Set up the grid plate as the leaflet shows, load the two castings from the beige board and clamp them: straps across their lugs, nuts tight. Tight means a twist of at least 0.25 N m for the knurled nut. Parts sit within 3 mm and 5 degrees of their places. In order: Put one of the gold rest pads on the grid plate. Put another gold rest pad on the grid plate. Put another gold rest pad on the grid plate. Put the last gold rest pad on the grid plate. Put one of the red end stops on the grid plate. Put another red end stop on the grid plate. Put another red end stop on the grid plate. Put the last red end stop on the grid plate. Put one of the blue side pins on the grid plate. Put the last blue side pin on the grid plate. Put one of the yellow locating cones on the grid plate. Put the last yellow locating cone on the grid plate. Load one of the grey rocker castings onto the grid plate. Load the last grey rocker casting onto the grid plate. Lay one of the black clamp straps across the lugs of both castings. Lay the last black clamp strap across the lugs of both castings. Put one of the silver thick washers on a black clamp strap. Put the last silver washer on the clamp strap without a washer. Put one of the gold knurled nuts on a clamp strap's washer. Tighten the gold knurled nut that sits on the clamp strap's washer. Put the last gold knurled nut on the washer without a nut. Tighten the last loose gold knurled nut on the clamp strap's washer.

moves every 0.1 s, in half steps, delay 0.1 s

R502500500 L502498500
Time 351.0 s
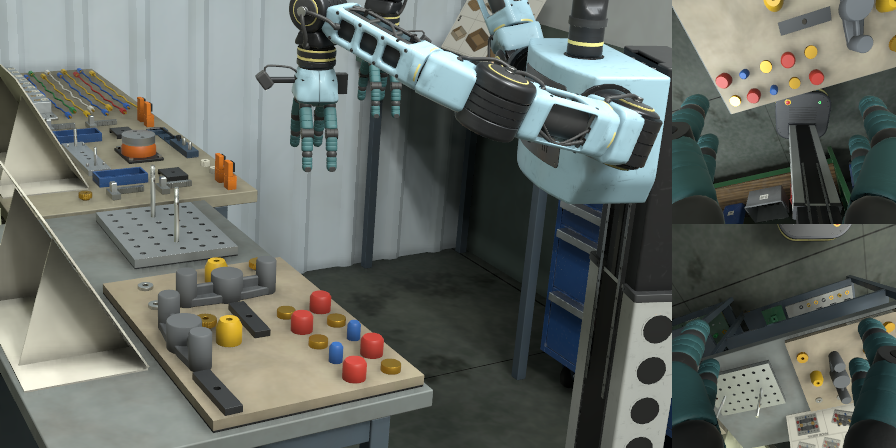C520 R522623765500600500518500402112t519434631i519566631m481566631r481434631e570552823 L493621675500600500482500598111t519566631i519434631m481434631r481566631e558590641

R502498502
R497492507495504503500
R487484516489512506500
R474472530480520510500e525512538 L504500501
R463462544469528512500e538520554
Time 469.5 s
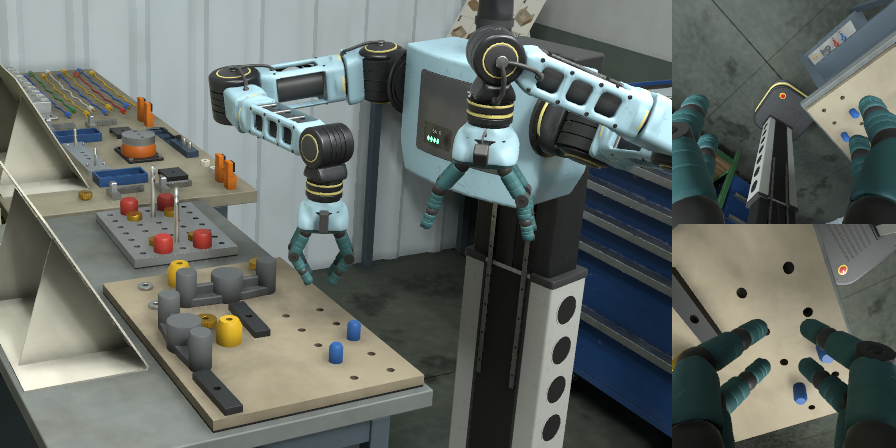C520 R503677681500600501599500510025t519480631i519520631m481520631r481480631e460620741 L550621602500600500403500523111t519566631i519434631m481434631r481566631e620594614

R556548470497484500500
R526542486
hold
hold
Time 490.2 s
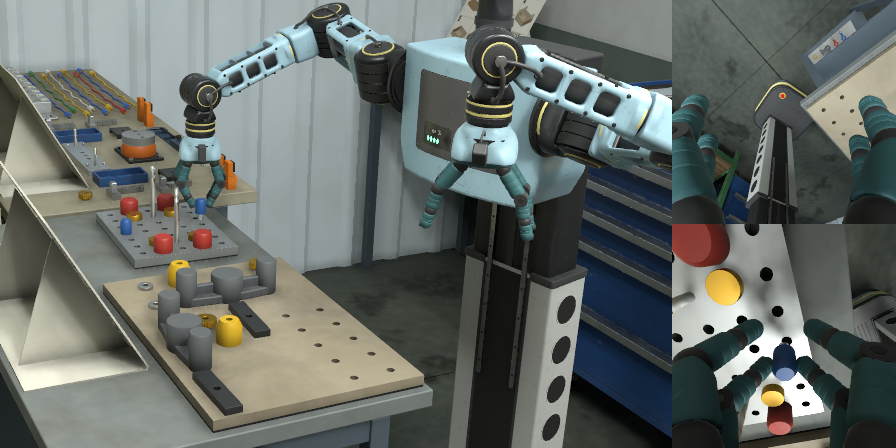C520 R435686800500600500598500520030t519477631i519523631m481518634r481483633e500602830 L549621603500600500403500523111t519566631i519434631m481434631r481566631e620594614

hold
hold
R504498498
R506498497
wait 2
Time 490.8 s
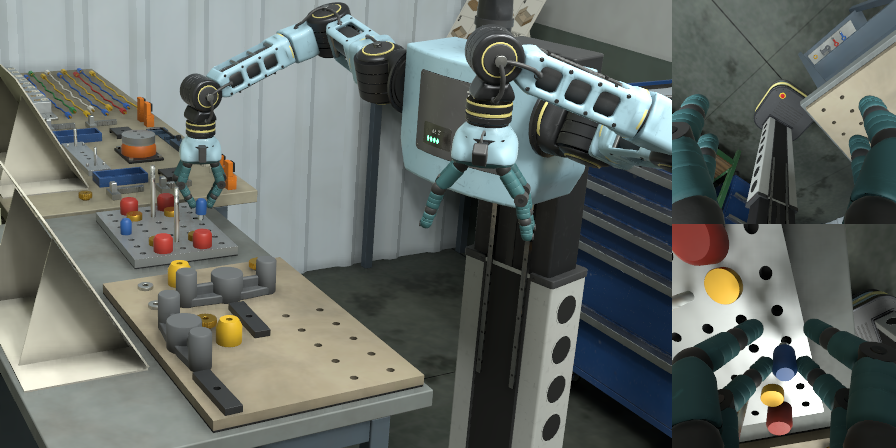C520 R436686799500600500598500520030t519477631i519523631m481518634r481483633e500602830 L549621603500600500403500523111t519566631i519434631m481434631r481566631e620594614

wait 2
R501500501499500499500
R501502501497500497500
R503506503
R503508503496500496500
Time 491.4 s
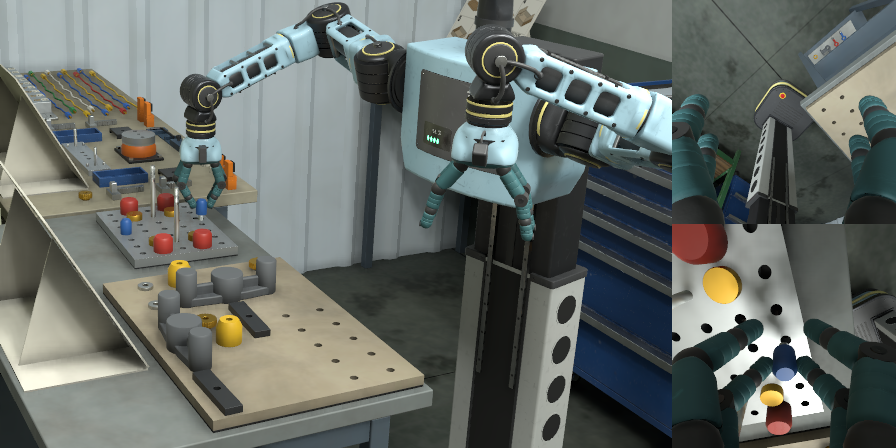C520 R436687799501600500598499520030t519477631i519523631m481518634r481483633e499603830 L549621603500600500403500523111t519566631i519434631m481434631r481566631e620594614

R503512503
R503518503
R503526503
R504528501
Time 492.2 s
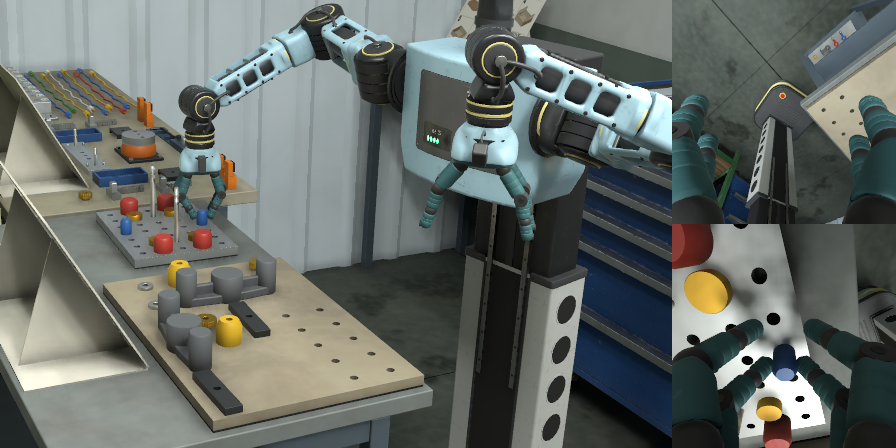C520 R436692800503600498598498520030t519477631i519523631m481518634r481483633e497603829 L549621603500600500403500523111t519566631i519434631m481434631r481566631e620594614

hold
R503498500500502500500m500496499r500504499
Rm500501500r500501500
Rt500498500i500502500m500502500r500498500
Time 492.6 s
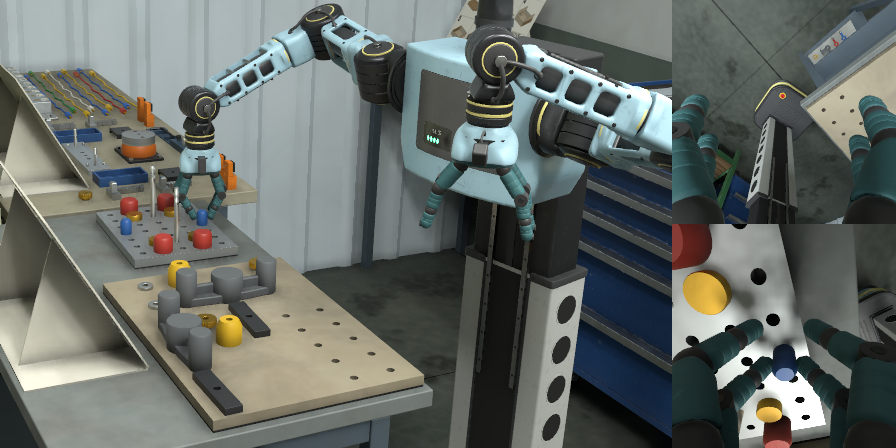C520 R436692800503600498598498520030t519477631i519523631m481518634r481483633e497603829 L549621603500600500403500523111t519566631i519434631m481434631r481566631e620594614

R503496500t500497500i500503500m500504500r500496500
R501480501t500501500i500501500
R503458500500498500500t500502500i500499500m500504499r500496499
R501428496m500505498r500494498e520498508
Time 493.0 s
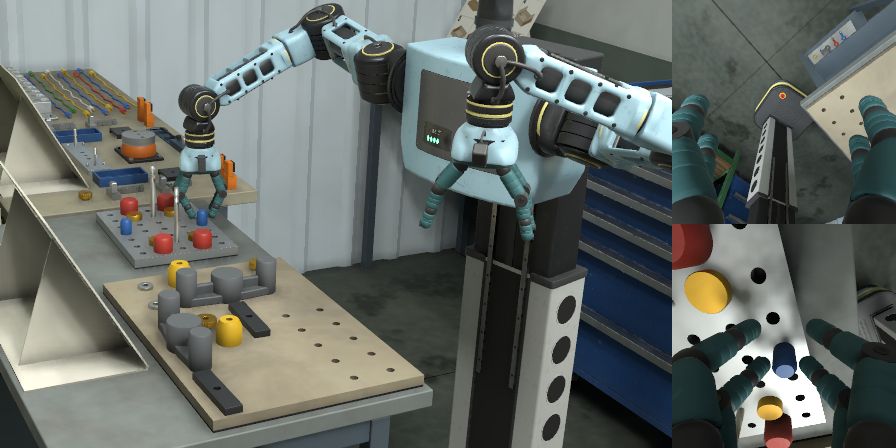C520 R436690800503600498598497520032t519476631i519524631m481522634r481479633e498603829 L549621603500600500403500523111t519566631i519434631m481434631r481566631e620594614

R502404486m500503498r500496498
R502386466500502500500m500501498r500499499
R503380445500506500500m500499499
R502394416500512500500
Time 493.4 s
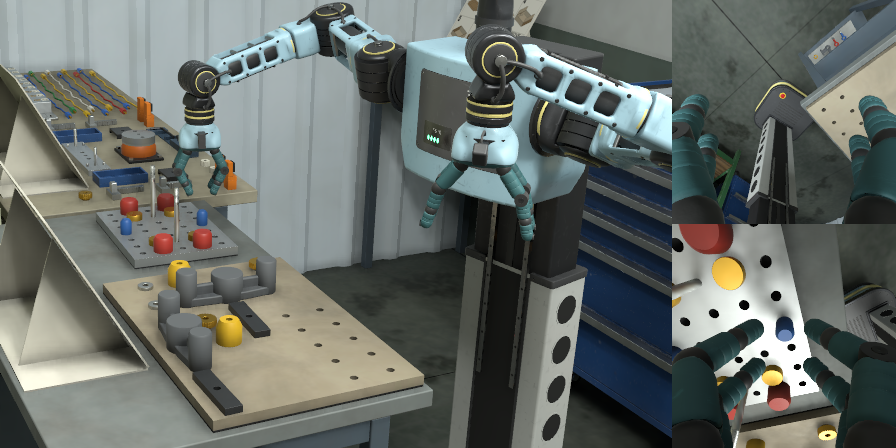C520 R436674796502600498598498519031t519477631i519523631m481524631r481476631e501602830 L549621603500600500403500523111t519566631i519434631m481434631r481566631e620594614

R501416391500518500500
R502446370500524500500m500499500
R503470357500528500500
R502492351500528500500
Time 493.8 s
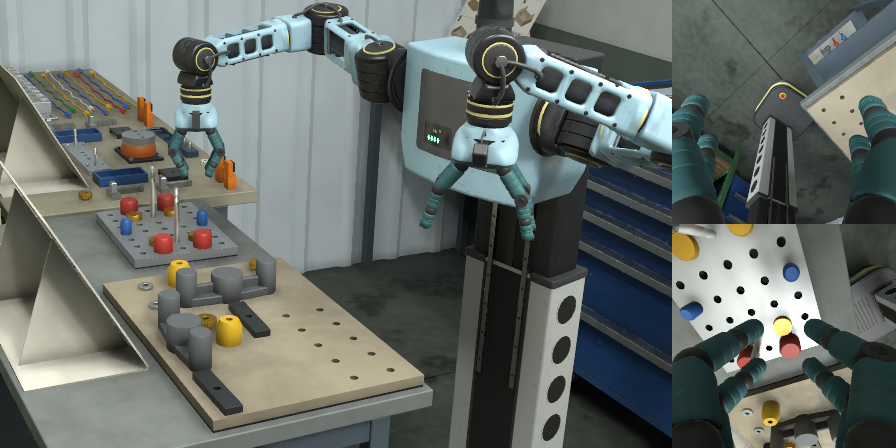C520 R435664778502600498600498508031t519477631i519523631m481524631r481476631e493602827 L549621603500600500403500523111t519566631i519434631m481434631r481566631e620594614

R504504350501528501500
R504512350501528501500
R504514350500530503500
R502518351499530501500
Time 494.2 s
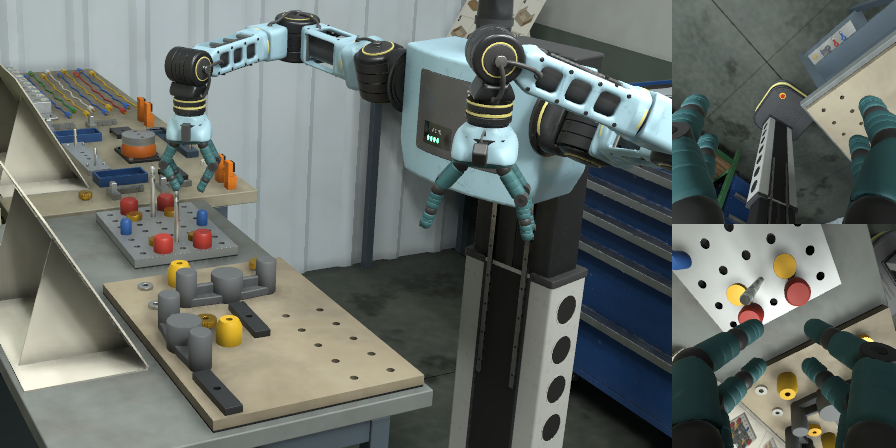C520 R435665755501600500600499493031t519477631i519523631m481523631r481476631e478606818 L549621603500600500403500523111t519566631i519434631m481434631r481566631e620594614

R504522353499530501500
R504532356499528501500
R504542358500528503500e429534389
R505558378500524503500e444532398
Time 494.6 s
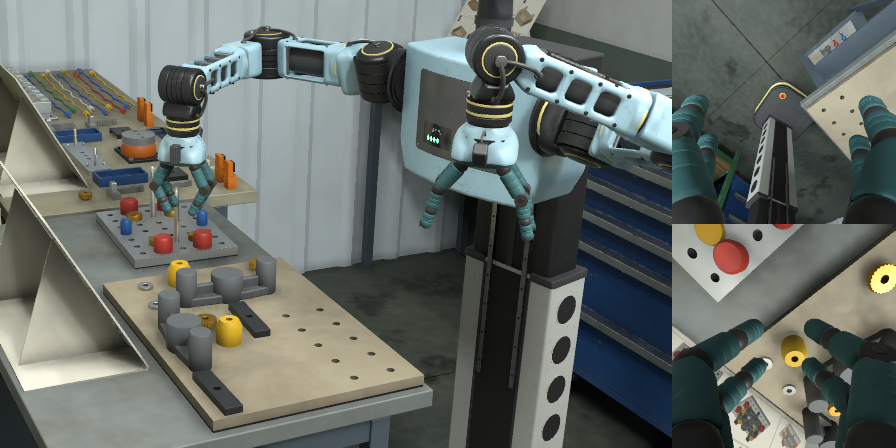C520 R435670732501600500597499477031t519477631i519523631m481523631r481476631e465613802 L549621603500600500403500523111t519566631i519434631m481434631r481566631e620594614

R503568404500520503500
R502568439
R502558466
R501540487
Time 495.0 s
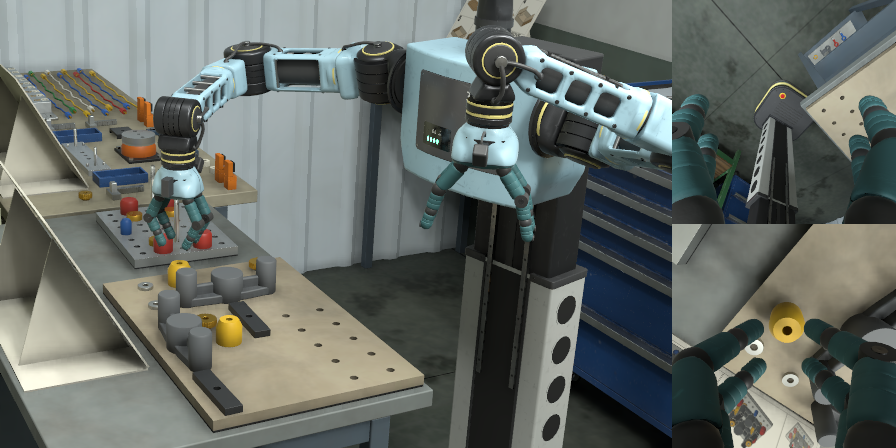C520 R435680719501600501595500469031t519477631i519523631m481523631r481476631e460617791 L549621602500600500403500523111t519566631i519434631m481434631r481566631e620594614

hold
hold
hold
hold
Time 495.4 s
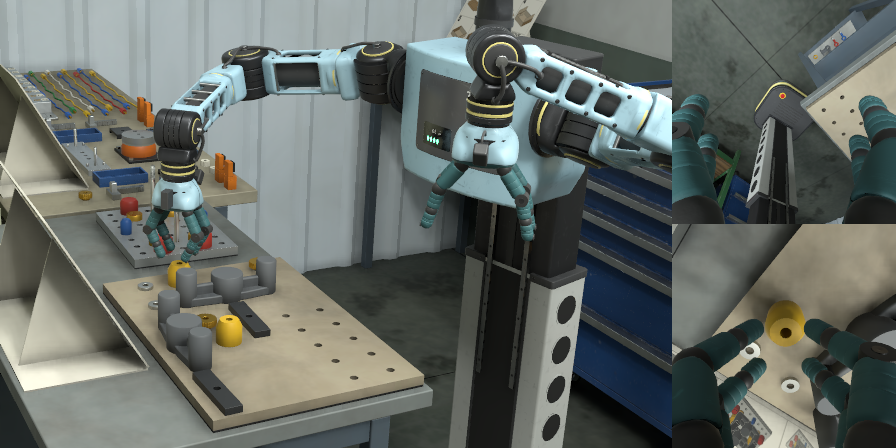C520 R435683719500600500595500469031t519477631i519523631m481523631r481476631e460618790 L549621603500600500403500523111t519566631i519434631m481434631r481566631e620594614

hold
hold
hold
R502498504
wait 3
R504518504500502500500t500496500i500504500m500504500r500496500
R506536505
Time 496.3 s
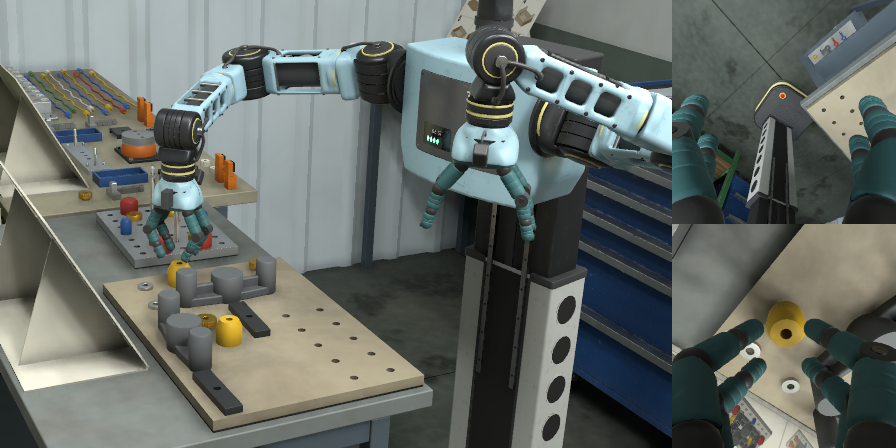C520 R435683719500600500595500469031t519477631i519523631m481523631r481476631e460618791 L549621603500600500403500523111t519566631i519434631m481434631r481566631e620594614

R506550505
R504548504
R503536503
hold
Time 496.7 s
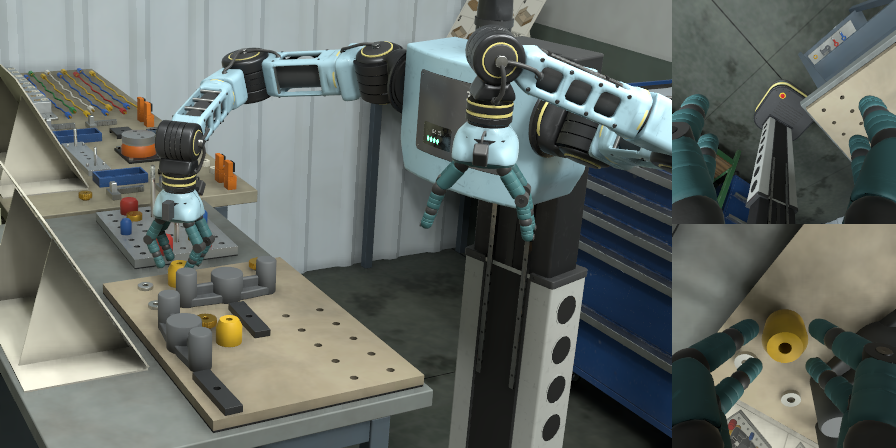C520 R436690719500600500595500468038t519473631i519527631m481527631r481473632e460620790 L549621603500600500403500523111t519566631i519434631m481434631r481566631e620594614

hold
hold
hold
hold
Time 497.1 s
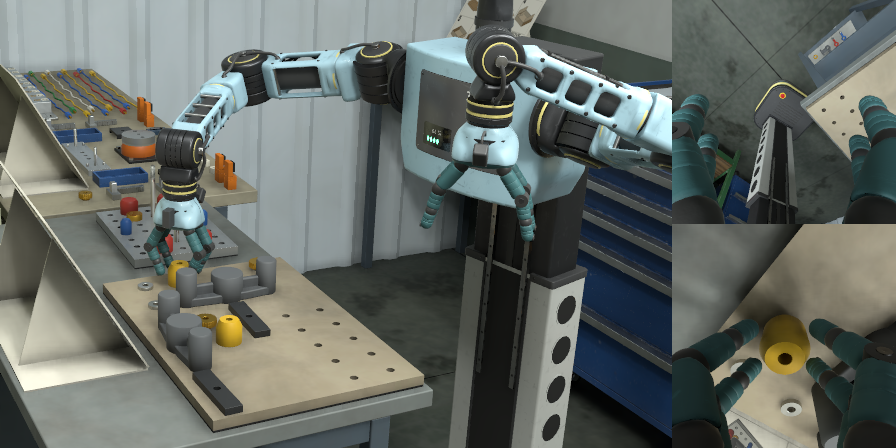C520 R436691719500600500595500468038t519473631i519527631m481527631r481473632e460620790 L549621603500600500403500523111t519566631i519434631m481434631r481566631e620594614

Rt500513500i500488500m500488500r500513500
R501498501500498500500m500487500
Rt500506500i500494500m500494500r500506500
Rt500502498i500494498m500492497r500507497
Rt500509495i500485493m500483492r500516492
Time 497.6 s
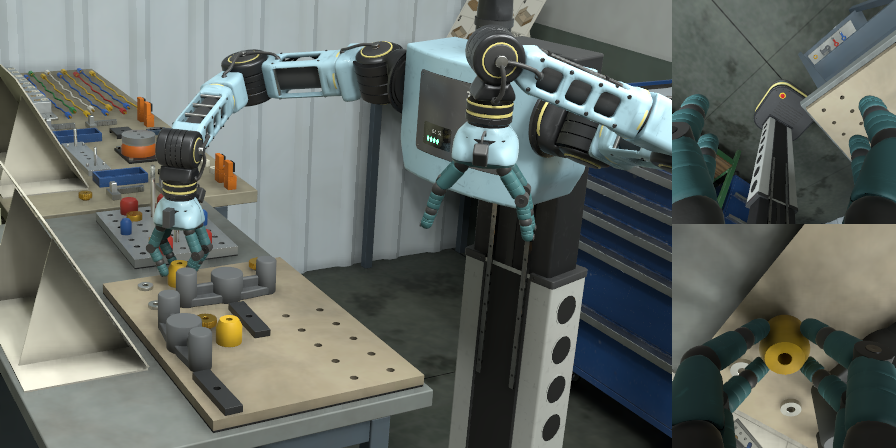C520 R436691719500600500595500469024t519481632i519521632m481521632r481479632e460620790 L549621603500600500403500523111t519566631i519434631m481434631r481566631e620594614

Rt500515493i500477489m500475488r500524488
Rt500514494i500479490m500477489
R503494500t500512495i500480491m500478490r500523490
R503480503
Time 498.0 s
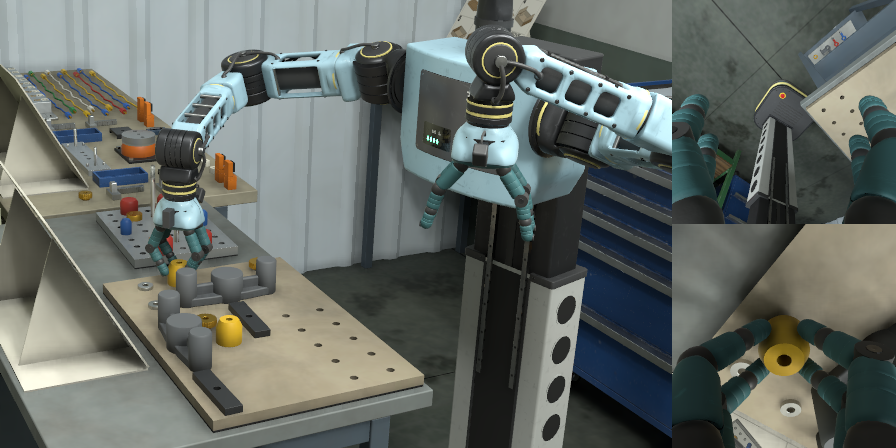C520 R436692720500600500595500469019t519483630i519518630m481519631r481481631e460620790 L549621603500600500403500523111t519566631i519434631m481434631r481566631e620594614

R502458504500502500500
R499430510
R495404520
R489390541
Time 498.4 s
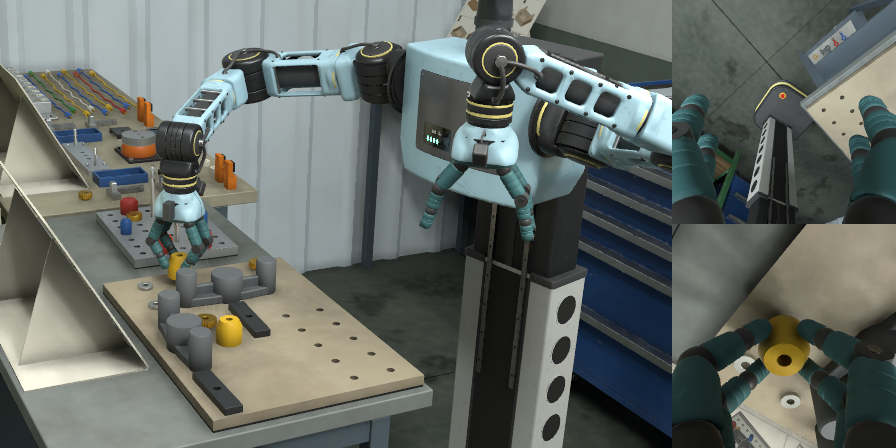C520 R435685720500600500595500468019t520483630i519518630m481519631r481481631e461618792 L549621603500600500403500523111t519566631i519434631m481434631r481566631e620594614

R482388566
R475400591
R468416610
R463438627
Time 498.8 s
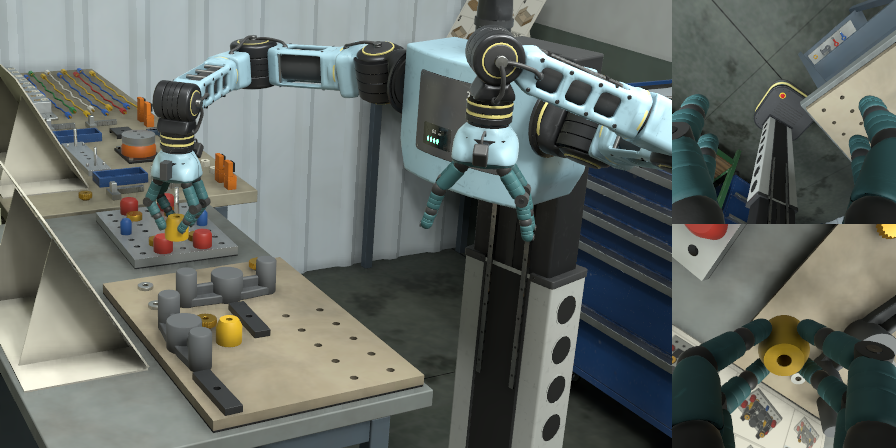C520 R432669730500600500595500468019t520483630i519518630m481519630r481481631e465612802 L549621603500600500403500523111t519566631i519434631m481434631r481566631e620594614

R460454636
R459468640
R459476643
R458482644
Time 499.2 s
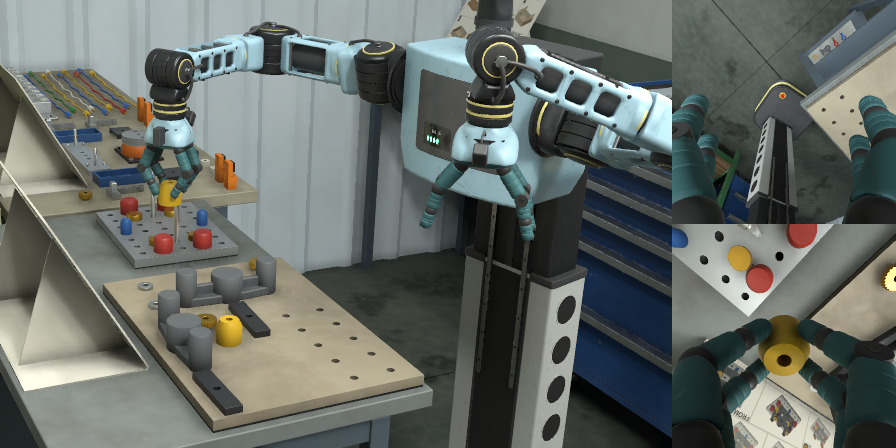C520 R426662750500600500595500468019t520483630i519518630m481519630r481481631e473608813 L549621603500600500403500523111t519566631i519434631m481434631r481566631e620594614

R458482644
R459484643
R459484643
R459486643e529496525
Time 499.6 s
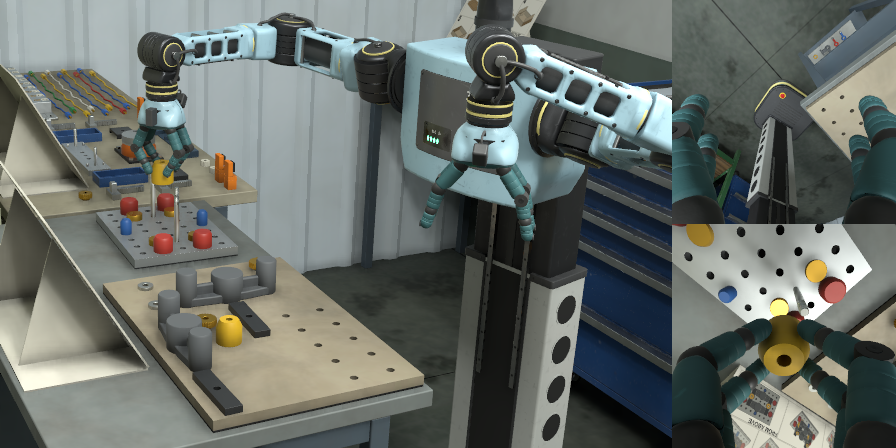C520 R420659772501600499595499468018t520483630i519518630m481519630r481481631e481605820 L549621603500600500403500523111t519566631i519434631m481434631r481566631e620594614

R459488640
R463494630
R468502616
R477512586
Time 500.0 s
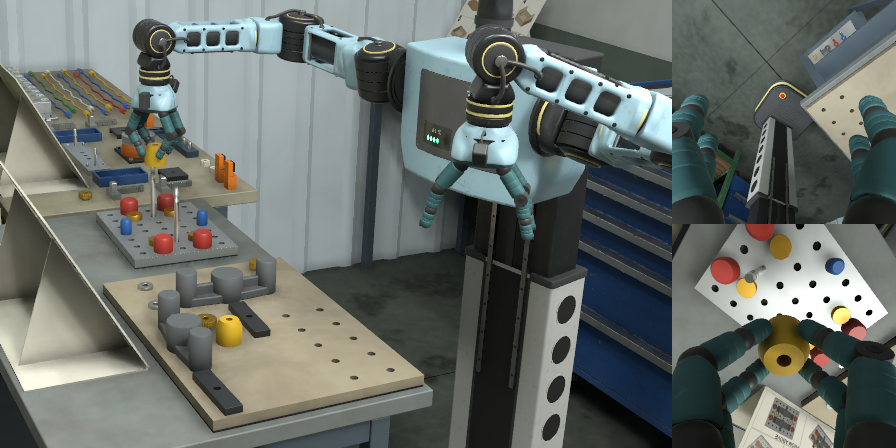C520 R413658794501600499595499468018t520483629i519518630m481519630r481481631e484605822 L549621603500600500403500523111t519566631i519434631m481434631r481566631e620594614

R486520556t498510496i501480491m501478490r501522490
R492518529
Ri501480491m501478490r501522490
Ri501481492m501478490r501523490
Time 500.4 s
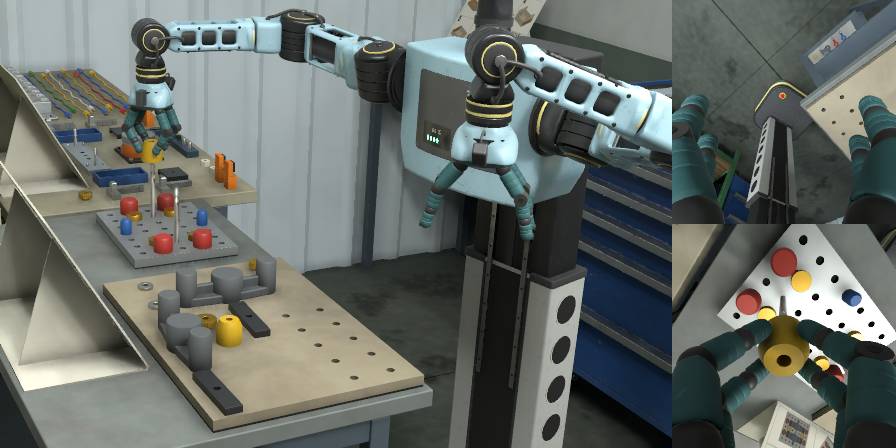C520 R410661803501600500595499468019t519483630i519517630m481519630r481481631e484605822 L549621603500600500403500523111t519566631i519434631m481434631r481566631e620594614

Ri501481492m501478490r501523490
Ri501481492m501478490r501523490
Ri501481492m501478490r501523490
Ri501481492m501478490r501523490
Ri501481492m501478490r501523490
R504496498i501481492m501478490r501523490
R506496497i501481492m501478490r501523490
Ri501481492m501478490r501523490
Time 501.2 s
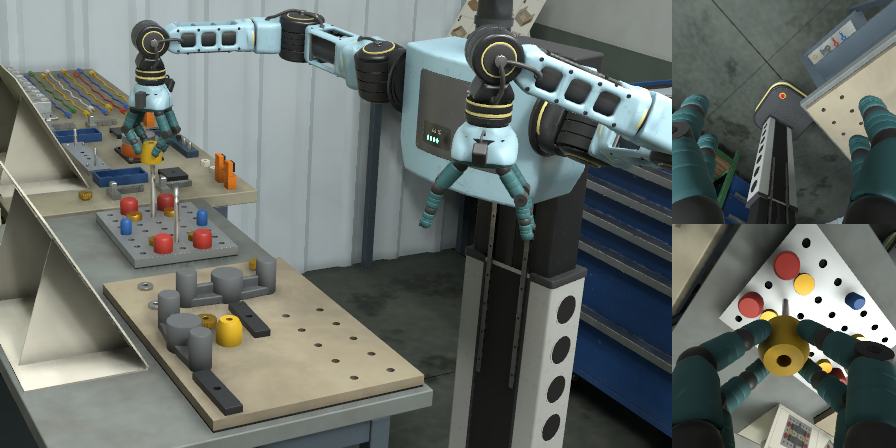C520 R410661803500600500595500468019t519483630i519517630m481519630r481481631e484605822 L549621603500600500403500523111t519566631i519434631m481434631r481566631e620594614

Ri501481492m501478490r501523490
Ri501481492m501478490r501523490
Ri501481492m501478490r501523490
Ri501481492m501478490r501523490
Ri501481492m501478490r501523490
R504500501i502481492m501478490r502523490
R504504501t499510497i502481492m502478490r502523490
R506512503i502481492m502478490r502523490
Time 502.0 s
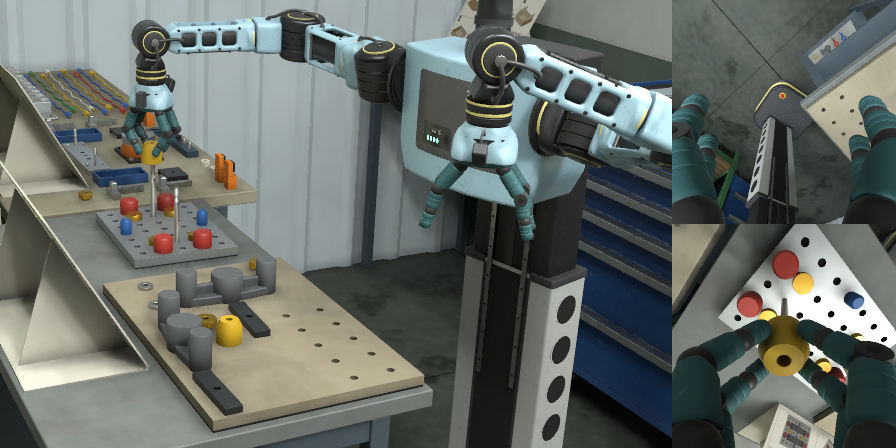C520 R411661803500600500595500468019t519483630i519517630m481519630r481481631e485605823 L549621603500600500403500523111t519566631i519434631m481434631r481566631e620594614

R506522503i502481492m502478490r502523490
R504536501t499511496i502481492m502478490r502523490
R504554501i502481492m502478490r502523490
R503572500i502481492m502478490r502523490
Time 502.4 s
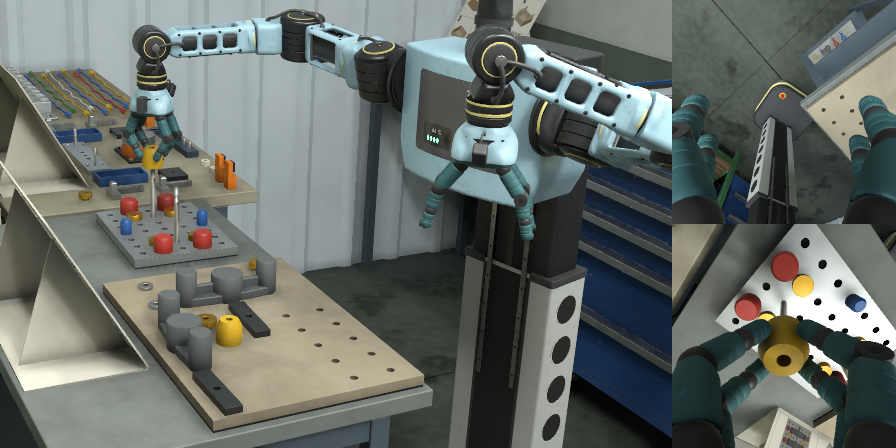C520 R411666803500600500595500468019t519483630i519517630m481519630r481481631e485605823 L549621603500600500403500523111t519566631i519434631m481434631r481566631e620594614

R501586501i502481492m502478490r502523490
R503594500i502481492m502478490r502523490
R503594500i502481492m502478490r502523490
R503584500i502481492m502478490r502523490
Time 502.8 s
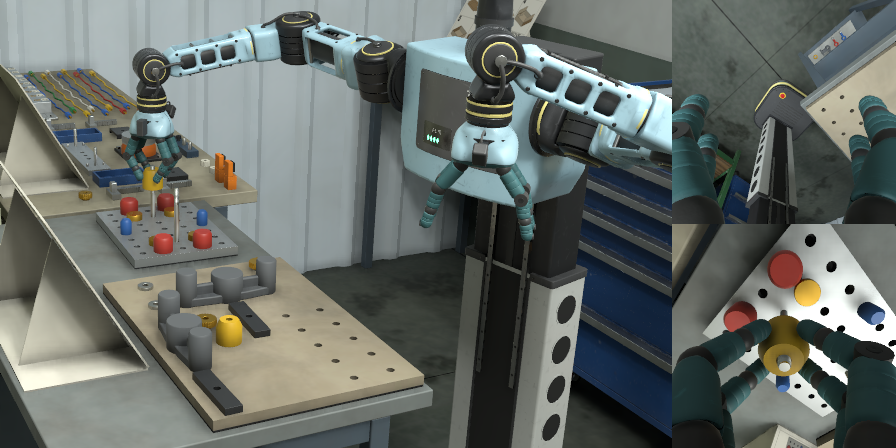C520 R411679803501600500595499468019t519483630i519517630m481519630r481481631e482606821 L549621603500600500403500523111t519566631i519434631m481434631r481566631e620594614

R503566500i502481492m502478490r502523490
R503544500i502481492m502478490r502523490
Ri502481492m502478490r502523490
R503508500i502481492m502478490r502523490
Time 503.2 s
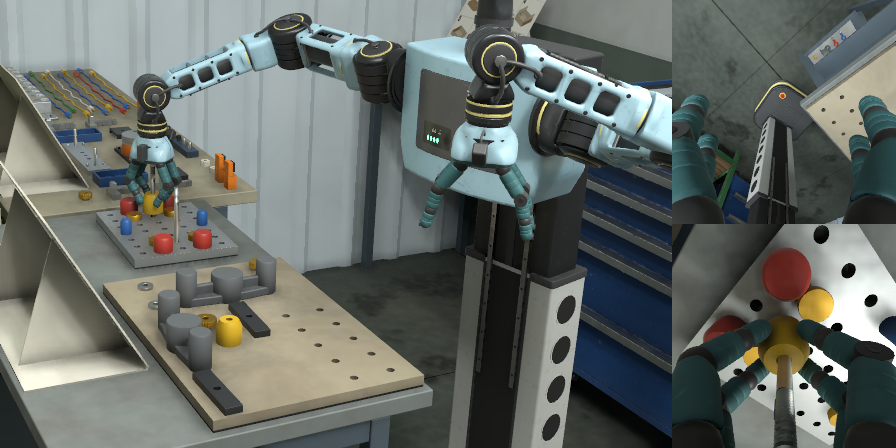C520 R411690803501600500595499468019t519483630i519517630m481519630r481481631e480607820 L549621603500600500403500523111t519566631i519434631m481434631r481566631e620594614

Ri502481492m502478490r502523490
Ri502481492m502478490r502523490
R503498500t499510497i502481492m502478490r502523490
Ri502481492m502478490r502523490
Rt499505499i501490497m501488496r501512496
Rt500500499i500501500m500501500r500501500
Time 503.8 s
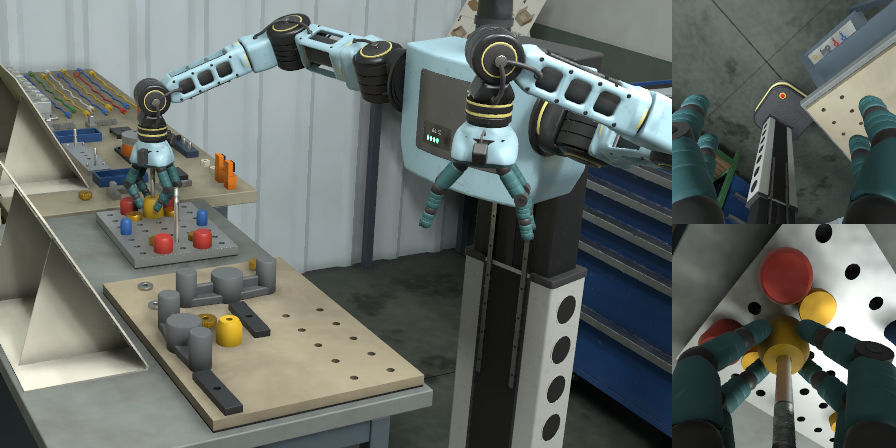C520 R411691803500600500595500468019t519483630i519517630m481519630r481481631e480607819 L549621603500600500403500523111t519566631i519434631m481434631r481566631e620594614

Rt500498500i500502500m500502500r500498500
Rt500496500i500503500m500503500r500497500
R503488500t500497500
R503470500
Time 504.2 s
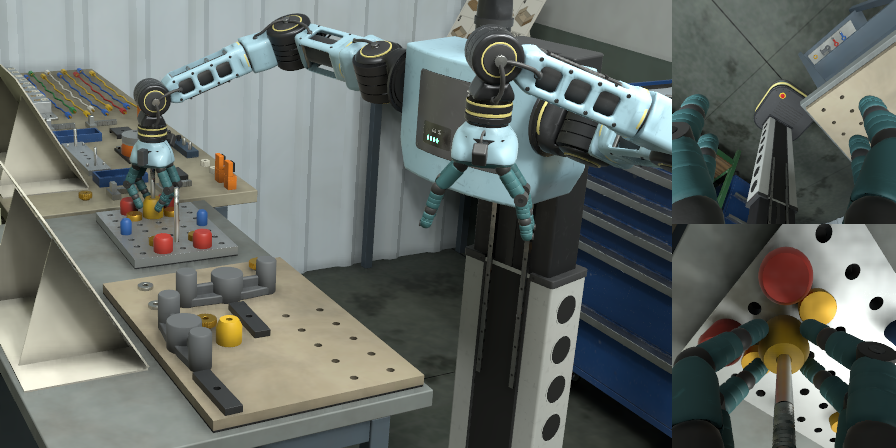C520 R411691803500600500595500468026t519479630i519521630m481522631r481478631e480607820 L549621603500600500403500523111t519566631i519434631m481434631r481566631e620594614

R503442500i500501500
R503414497t500499500i500502500m500501500r500499500e519496515
R507390490t500498501m500502500
R512372478i500502500r500499500
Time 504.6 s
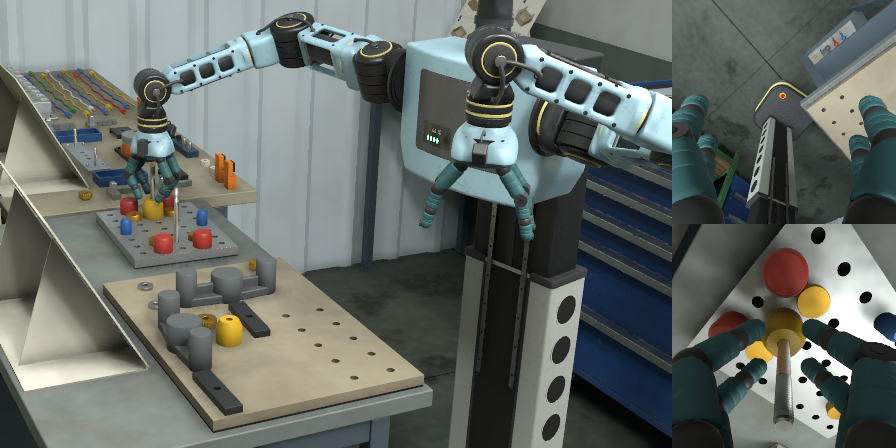C520 R411682803500600500595500468028t519478630i519522630m481523631r481477631e483606822 L549621603500600500403500523111t519566631i519434631m481434631r481566631e620594614

R518370457t499498501i500502501r500499500
R529382431500502500500
R538406407500506500500
R547436385500508500500
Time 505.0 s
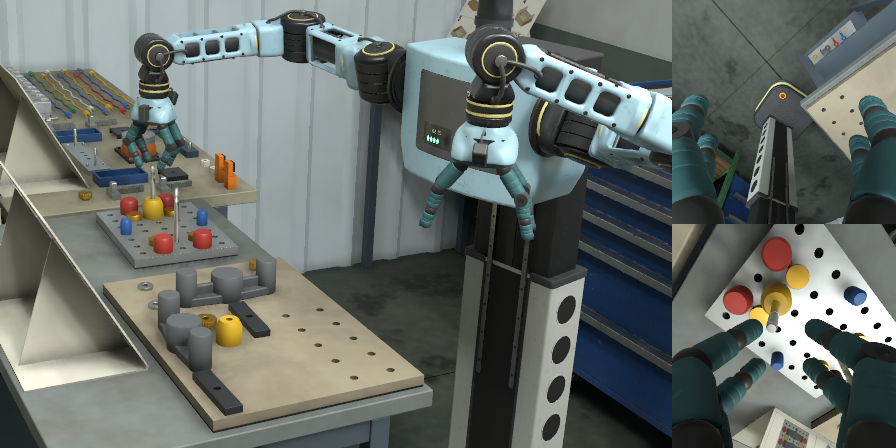C520 R413663796499600500595501468032t518476631i519524631m481524631r481476631e485605823 L549621603500600500403500523111t519566631i519434631m481434631r481566631e620594614

R553466371500510497500
R554492364500510497500
R555510360499510499500
R555520360499510499500
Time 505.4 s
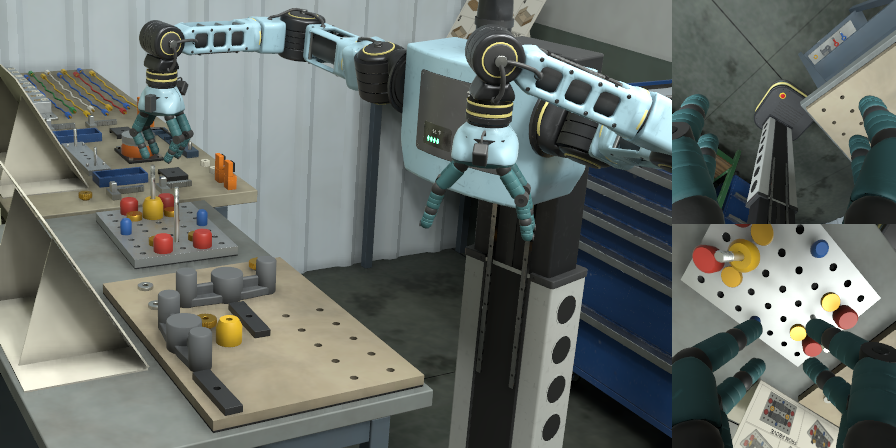C520 R420657776499600501593501463033t518476631i519525631m481524631r481476631e482605821 L549621603500600500403500523111t519566631i519434631m481434631r481566631e620594614

R558524360499510499500
R558524360499512499500
R558524360499512499500
R556524361499512499500
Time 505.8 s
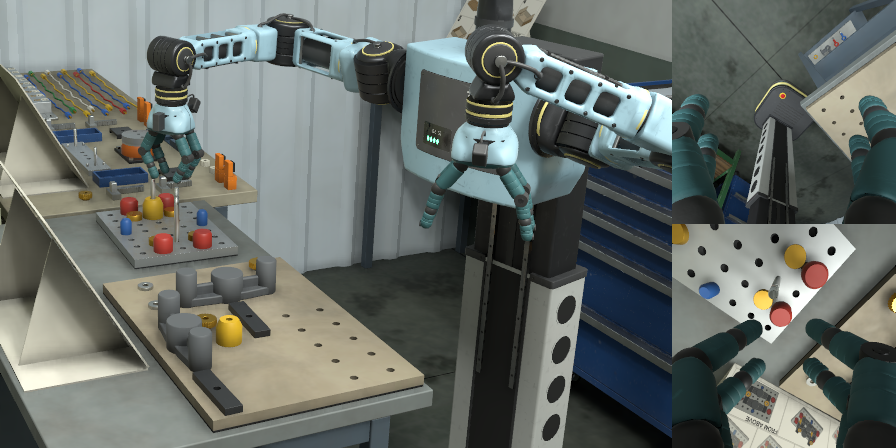C520 R428661755500600501590501457033t518476631i519525631m481524631r481476631e474608814 L549621603500600500403500523111t519566631i519434631m481434631r481566631e620594614

R556524361497510500500e438526426
R556524361497510500500e439522416
R556524361497510500500
R555524362497510500500
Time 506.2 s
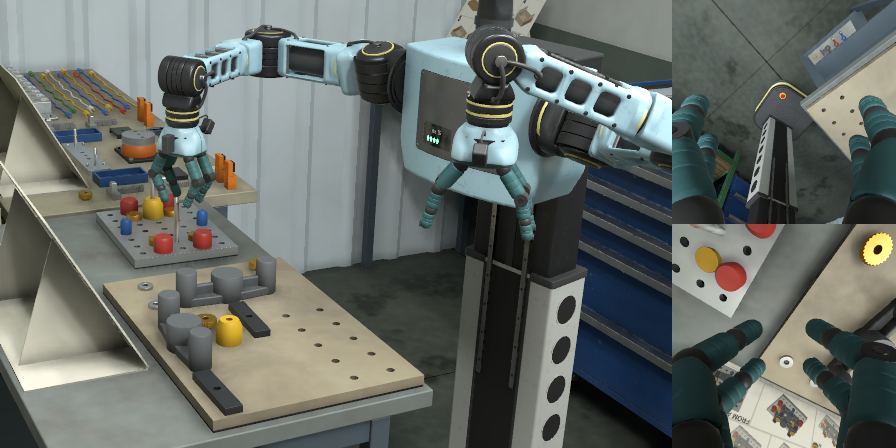C520 R436665733500600501588501452033t518476631i519525631m481524631r481476631e465612802 L549621603500600500403500523111t519566631i519434631m481434631r481566631e620594614

R555524362499510499500
R554524361497510500500
R555524362497510500500
R555524362499512501500
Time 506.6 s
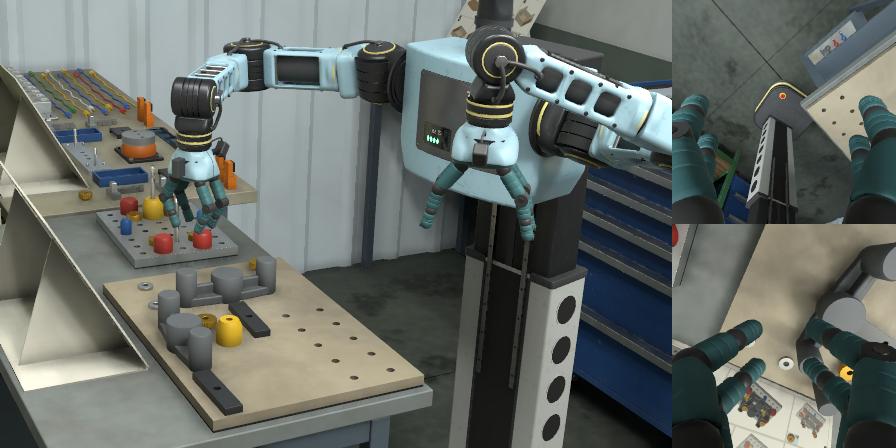C520 R444669711500600501585500447033t518476631i519525631m481524631r481476631e457616784 L549621603500600500403500523111t519566631i519434631m481434631r481566631e620594614

R555524362499512501500
R555524362499512501500
R555524362497510500500
R555526362497510500500
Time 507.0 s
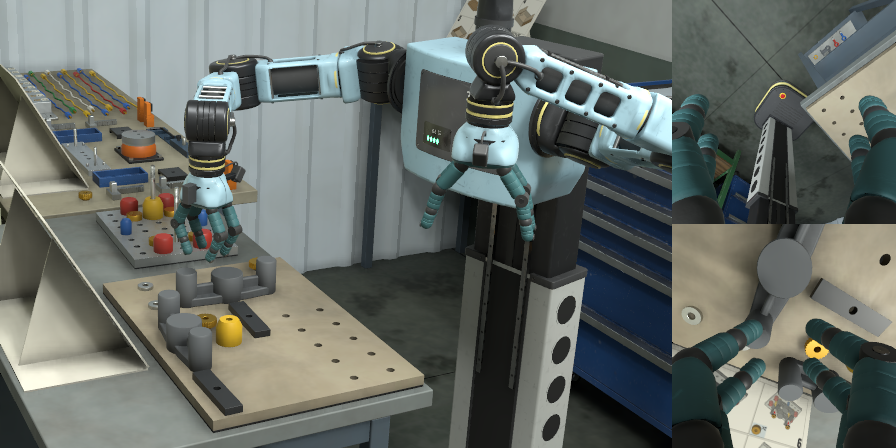C520 R452673690500600501581501442033t518476631i519525631m481524631r481476631e456620763 L549621602500600500403500523111t519566631i519434631m481434631r481566631e620594614

R552530368497508500500
R547532380
R538536404499504501500
R528538435
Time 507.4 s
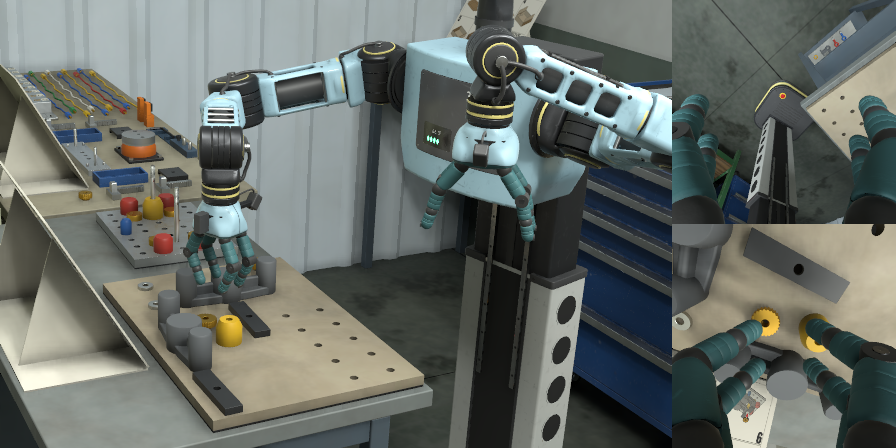C520 R460678669501600501579500439033t518476631i519525631m481524631r481476631e460623744 L550621602500600500403500523111t519566631i519434631m481434631r481566631e620594614

R514532464
R508522486
R503510497497500500500
hold
